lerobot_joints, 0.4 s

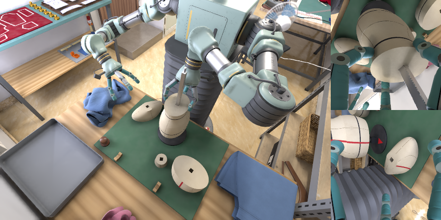R joints 27 55 -24 116 -105 89 -59, 408 -188 180, 5 77 -64, -29 -60 -74, 142, tips 0 -81 146, 71 41 146, -71 41 147. L joints 92 21 -86 141 -145 128 142, 353 67 240, 31 2 -95, 34 93 14, 82, tips 0 58 146, 25 -16 146, -51 -31 147. Torso joints 374. Base. Camera 758 234 767, -50 -29 -82, -57 82 6
{"right_j1.pos": 26.9, "right_j2.pos": 54.8, "right_j3.pos": -24.0, "right_j4.pos": 116.3, "right_j5.pos": -105.2, "right_j6.pos": 88.9, "right_j7.pos": -59.0, "right_grip.pos": 100, "right_thumb_x.pos": 0.0, "right_thumb_y.pos": -81.5, "right_thumb_z.pos": 146.2, "right_index_x.pos": 71.1, "right_index_y.pos": 40.6, "right_index_z.pos": 146.4, "right_middle_x.pos": -70.8, "right_middle_y.pos": 40.9, "right_middle_z.pos": 146.5, "left_j1.pos": 92.4, "left_j2.pos": 20.5, "left_j3.pos": -85.5, "left_j4.pos": 141.2, "left_j5.pos": -145.2, "left_j6.pos": 127.6, "left_j7.pos": 142.2, "left_grip.pos": 58, "left_thumb_x.pos": 0.0, "left_thumb_y.pos": 58.0, "left_thumb_z.pos": 146.4, "left_index_x.pos": 24.7, "left_index_y.pos": -16.0, "left_index_z.pos": 145.8, "left_middle_x.pos": -51.2, "left_middle_y.pos": -30.8, "left_middle_z.pos": 146.9, "t1.pos": 374.4, "forward.pos": 0.0, "left.pos": 0.0, "turn_left.pos": 0.0}

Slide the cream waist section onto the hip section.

{"right_j1.pos": 26.9, "right_j2.pos": 54.7, "right_j3.pos": -24.1, "right_j4.pos": 116.2, "right_j5.pos": -105.3, "right_j6.pos": 88.9, "right_j7.pos": -59.0, "right_grip.pos": 100, "right_thumb_x.pos": 0.0, "right_thumb_y.pos": -81.6, "right_thumb_z.pos": 146.1, "right_index_x.pos": 71.3, "right_index_y.pos": 40.6, "right_index_z.pos": 146.3, "right_middle_x.pos": -70.9, "right_middle_y.pos": 40.8, "right_middle_z.pos": 146.4, "left_j1.pos": 92.4, "left_j2.pos": 20.6, "left_j3.pos": -85.6, "left_j4.pos": 141.3, "left_j5.pos": -145.3, "left_j6.pos": 127.6, "left_j7.pos": 142.2, "left_grip.pos": 49, "left_thumb_x.pos": 0.0, "left_thumb_y.pos": 58.2, "left_thumb_z.pos": 146.3, "left_index_x.pos": 24.7, "left_index_y.pos": -16.5, "left_index_z.pos": 145.8, "left_middle_x.pos": -51.8, "left_middle_y.pos": -31.4, "left_middle_z.pos": 147.4, "t1.pos": 374.3, "forward.pos": 0.0, "left.pos": 0.0, "turn_left.pos": 0.0}
